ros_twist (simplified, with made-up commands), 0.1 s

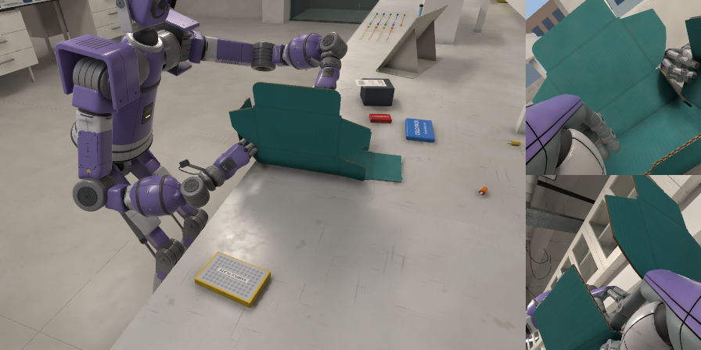R 406 -24 958, 2 100 -5, 76 2 66, 0, tips 15 39 124, 22 50 125, 2 52 125, -12 53 118. L 589 144 1011, 2 -22 -98, -9 97 -22, 40, tips 15 -19 124, 21 -74 125, 4 -74 125, -12 -75 122. Base. Camera 807 -912 1479, -31 78 -55, 94 35 -2

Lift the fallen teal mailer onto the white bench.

right_twist: {linear: {x: 0.000, y: 0.000, z: 0.000}, angular: {x: 0.00, y: 0.00, z: 0.00}}
right_gripper: {position: 0.000}
right_thumb: {thumb_x: 0.000, thumb_y: 0.000, thumb_z: 0.000}
right_index: {index_x: 0.000, index_y: 0.000, index_z: 0.000}
right_middle: {middle_x: 0.000, middle_y: 0.000, middle_z: 0.000}
right_ring: {ring_x: 0.000, ring_y: 0.000, ring_z: 0.000}
left_twist: {linear: {x: 0.005, y: -0.021, z: -0.085}, angular: {x: 0.00, y: 0.00, z: 0.00}}
left_gripper: {position: 0.039}
left_thumb: {thumb_x: 0.000, thumb_y: 0.000, thumb_z: 0.000}
left_index: {index_x: 0.000, index_y: 0.000, index_z: 0.000}
left_middle: {middle_x: 0.000, middle_y: 0.000, middle_z: 0.000}
left_ring: {ring_x: 0.000, ring_y: 0.000, ring_z: 0.000}
cmd_vel: {linear: {x: 0.000, y: 0.000}, angular: {z: 0.00}}
